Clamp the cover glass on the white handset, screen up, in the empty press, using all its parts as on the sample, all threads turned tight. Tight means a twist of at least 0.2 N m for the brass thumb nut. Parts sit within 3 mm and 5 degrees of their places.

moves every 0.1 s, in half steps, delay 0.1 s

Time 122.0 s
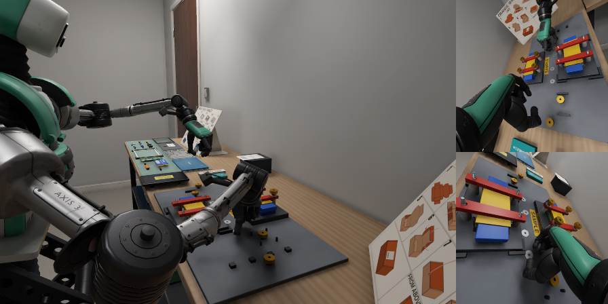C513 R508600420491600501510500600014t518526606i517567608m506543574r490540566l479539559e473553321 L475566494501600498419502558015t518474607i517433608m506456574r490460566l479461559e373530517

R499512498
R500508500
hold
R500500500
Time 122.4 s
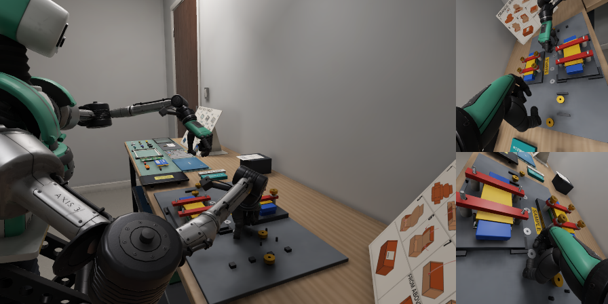C513 R508602420491600501510500600014t518526606i517567608m506543574r490540566l479539559e473554321 L475566494501600498419502558015t518474607i517433608m506456574r490460566l479461559e373530517

hold
Rt500501501
R500502500t499501501
Rt500503500i501497500
R500504500t500505500i501495500
hold
R500504500501500502500i500495500
Ri500495500
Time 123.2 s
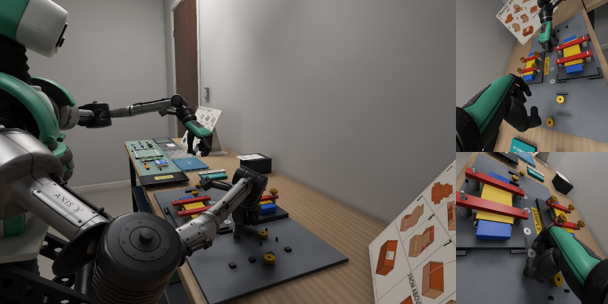C513 R508602420491600501510500600009t518529606i518563608m506543574r490540566l479539559e473554321 L475566494501600498419502558015t518474607i517433608m506456574r490460566l479461559e373530517

Rt500503500i500495500
Rt500499500i500499500
Rt500502499i501497498m500500498r500500498l500500499
Rm500500497r500500497l500500497
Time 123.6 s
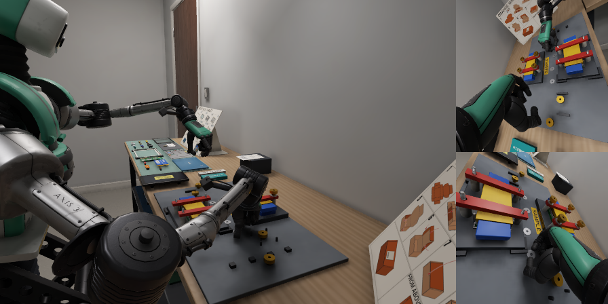C513 R508602420490600501510500600008t518529606i518560608m506543574r490540565l479539559e473554321 L475566494501600498419502558015t518474607i517433608m506456574r490460566l479461559e373530517

Rt500504499i501496498m500500497
Rm500500497r500500497l501500497
hold
Rm500500497r500500497l500501498
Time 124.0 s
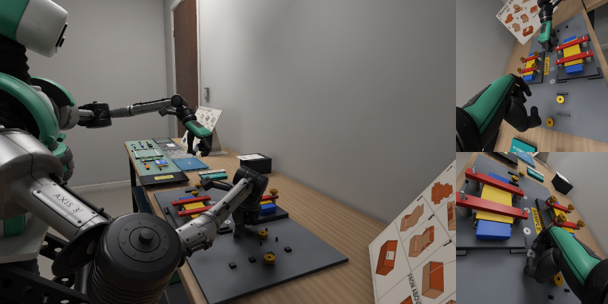C513 R508602419490600501510500600007t518530607i518561608m506543570r490540561l479539555e473554321 L475566494501600498419502558015t518474607i517433608m506456574r490460566l479461559e373530517

R499504503
R499498503
R499492503m500501498r499501499l500500499
R498486501
R498480501
